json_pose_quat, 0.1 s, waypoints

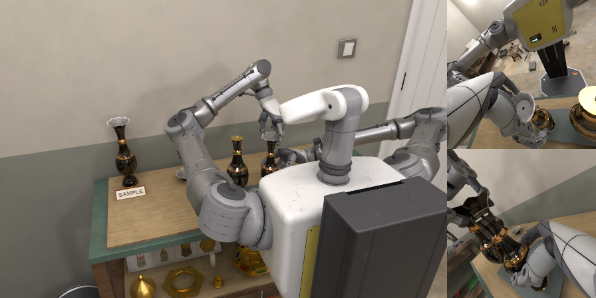R 532 -72 902, -31 87 -38, 94 34 0, 61, tips 12 10 134, 26 85 135, 7 89 135, -11 47 60. L 529 -66 1038, 4 5 -100, 88 47 6, 36, tips 13 -14 133, 17 -84 135, 7 -48 68, -11 -46 60. Base. Camera -467 382 1593, 85 -23 -48, -28 -96 -3
{"right": {"position": [0.532, -0.072, 0.902], "rotation": [0.457, -0.477, -0.678, -0.322], "gripper": 0.061, "thumb": [0.012, 0.010, 0.134], "index": [0.026, 0.085, 0.135], "middle": [0.007, 0.089, 0.135], "ring": [-0.011, 0.047, 0.060]}, "left": {"position": [0.529, -0.066, 1.038], "rotation": [0.004, 0.516, 0.856, 0.031], "gripper": 0.036, "thumb": [0.013, -0.014, 0.133], "index": [0.017, -0.084, 0.135], "middle": [0.007, -0.048, 0.068], "ring": [-0.011, -0.046, 0.060]}, "base": [0.000, 0.000, 0.000]}

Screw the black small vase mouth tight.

{"right": {"position": [0.531, -0.072, 0.899], "rotation": [0.456, -0.478, -0.679, -0.320], "gripper": 0.047, "thumb": [0.013, 0.034, 0.131], "index": [0.024, 0.072, 0.133], "middle": [0.007, 0.077, 0.132]}, "left": {"position": [0.530, -0.065, 1.038], "rotation": [0.003, 0.516, 0.856, 0.025], "gripper": 0.038, "thumb": [0.012, -0.012, 0.133], "index": [0.017, -0.086, 0.135]}}
